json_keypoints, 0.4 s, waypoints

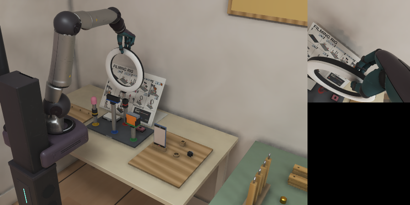R 570 51 1215, -1 1 -100, 100 7 -1, 18, tips 15 28 124, 23 62 125, 6 61 126, -10 43 56, -22 42 51. Base. Camera -679 -1016 1781, 72 50 -47, 58 -81 2
{"arm": {"points": [571.6, 50.4, 1335.4, 551.2, 50.0, 1215.6, 589.6, 52.8, 1215.2], "thumb": [15.4, 28.3, 124.2], "index": [23.4, 62.0, 125.3], "middle": [6.1, 61.5, 125.7], "ring": [-10.5, 43.1, 55.7], "little": [-22.0, 41.6, 50.8]}, "base": [0.0, 0.0, 0.000]}

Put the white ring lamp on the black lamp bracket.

{"arm": {"points": [571.1, 52.5, 1332.6, 558.1, 52.8, 1212.7, 581.9, 54.5, 1212.5], "thumb": [17.2, 50.4, 117.3], "index": [21.7, 51.4, 121.2], "middle": [5.5, 50.1, 120.5], "ring": [-10.7, 43.4, 55.5], "little": [-21.6, 41.5, 50.8]}, "base": [0.1, 0.0, 0.000]}
